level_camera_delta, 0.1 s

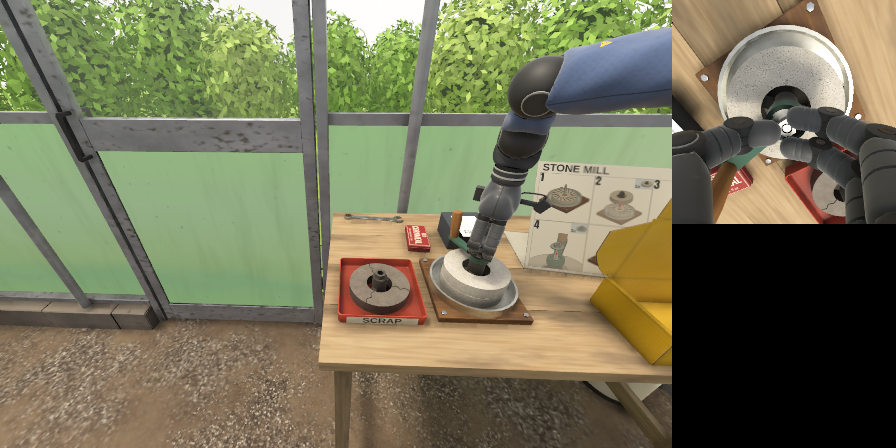R 342 403 511, 0 100 -1, -59 -1 -81, 1, tips 0 -14 159, 15 11 161, -15 7 159. Base. Head 7 32. Camera 1331, 0 54 84, 100 0 0

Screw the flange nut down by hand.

R502501498500548499499t500506497i500494496m500497498
